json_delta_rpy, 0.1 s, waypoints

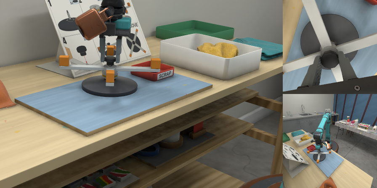R 700 0 105, 0 0 -100, -100 -8 0, 34. Camera 457 1260 466, 11 -93 -34, -99 -13 5

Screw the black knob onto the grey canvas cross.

{"arm": {"position": {"x": 0.7, "y": 0.0, "z": -1.1}, "rotation": {"roll": 0.0, "pitch": 0.0, "yaw": -38.0}, "grip": 0.00}}
